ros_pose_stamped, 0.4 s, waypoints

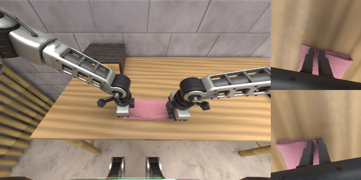R 326 -177 818, 7 0 -100, -100 -1 -7, 12. L 341 49 818, 8 -1 -100, 100 1 8, 13. Base. Head 0 48. Camera 118 0 1235, 67 0 -74, 0 -100 0
right_pose: {position: {x: 0.3256, y: -0.1765, z: 0.8175}, orientation: {x: -0.710, y: 0.704, z: -0.027, w: 0.026}}
right_gripper: {position: 0.0123}
left_pose: {position: {x: 0.3412, y: 0.0485, z: 0.8179}, orientation: {x: 0.703, y: 0.710, z: 0.026, w: 0.031}}
left_gripper: {position: 0.0125}
base: {forward: 0.0000, left: 0.0000, turn_left: 0.000}
head: {pan: 0.001, tilt: 0.839}

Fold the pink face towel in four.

right_pose: {position: {x: 0.3307, y: -0.1765, z: 0.8154}, orientation: {x: -0.709, y: 0.703, z: -0.035, w: 0.034}}
right_gripper: {position: 0.0073}
left_pose: {position: {x: 0.3462, y: 0.0483, z: 0.8169}, orientation: {x: 0.703, y: 0.709, z: 0.039, w: 0.038}}
left_gripper: {position: 0.0063}
base: {forward: -0.0001, left: 0.0000, turn_left: 0.000}
